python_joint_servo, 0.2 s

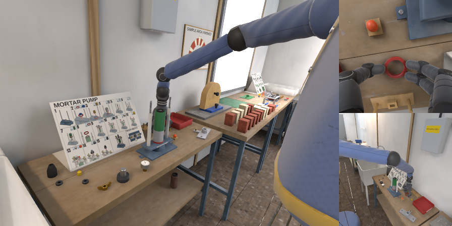R joints 84 38 -118 69 -58 6 47, 870 -421 19, 0 1 -100, 23 97 0, 46, tips 0 -36 160, 15 33 161, -15 34 160. Torso joints 808. Base. Camera 149 402 528, 59 -74 -33, -76 -65 9
arm.servo_j([1.458, 0.670, -2.068, 1.203, -1.004, 0.109, 0.816])
arm.gripper.move(0.046)
arm.move_thumb(0.000, -0.036, 0.160)
arm.move_index(0.015, 0.033, 0.161)
arm.move_middle(-0.015, 0.034, 0.160)
torso.move(0.808)
base.move(0.000, 0.000, 0.000)

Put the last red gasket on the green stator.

arm.servo_j([1.507, 0.699, -2.049, 1.258, -1.055, 0.105, 0.827])
arm.gripper.move(0.032)
arm.move_thumb(0.000, -0.032, 0.158)
arm.move_index(0.015, 0.030, 0.160)
arm.move_middle(-0.015, 0.032, 0.160)
